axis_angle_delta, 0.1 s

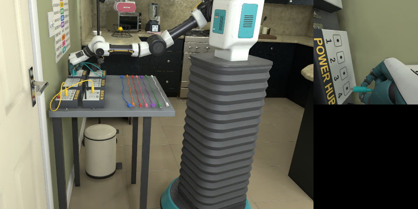R 680 -471 939, 13 -57 -81, 98 19 3, 0, tips 13 38 124, 17 58 125, 7 45 62, -10 43 56, -22 42 51. Base. Camera 954 1134 1338, -42 -84 -34, -90 43 6

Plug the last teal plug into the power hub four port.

position: 0.0 0.0 0.0; rotation: 0.82 -0.52 -0.25 0.1; thumb: 0.6 2.5 -1.1; index: 0.4 -2.4 -1.2; middle: 0.0 -0.1 0.1; ring: 0.0 0.0 0.0; little: 0.1 -0.1 0.1
base: 0.0 0.0 0.0
